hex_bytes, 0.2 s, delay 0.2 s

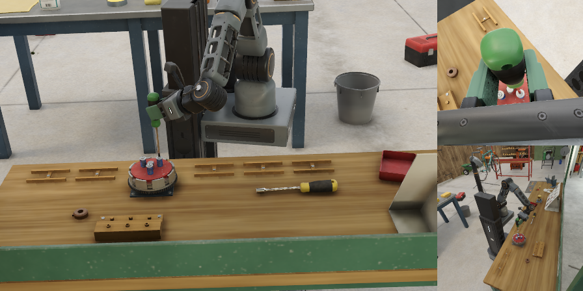R -203 698 1448, -81 40 43, 46 -1 89, 33. Base. Camera 1740, -2 49 87, 100 4 0

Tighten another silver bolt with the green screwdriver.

7FF7FB80166E8058A1FEE800800800
